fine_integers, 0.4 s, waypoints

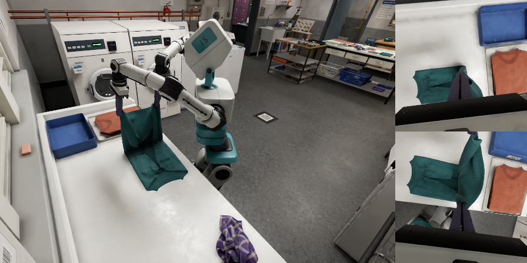R 374 37 1158, 16 0 -99, 55 -83 9, 3. L 558 162 1158, 15 -1 -99, 56 -83 9, 2. Base. Camera 215 1140 1731, -7 -82 -57, -100 4 6
37401,3688,115834,29486,9048,2318,295,55831,16160,115826,29459,9092,2252,197,0,0,0

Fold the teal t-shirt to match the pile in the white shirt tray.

34624,7985,114802,29879,9129,1002,119,53059,20426,114816,29494,9100,2110,128,1,4,1
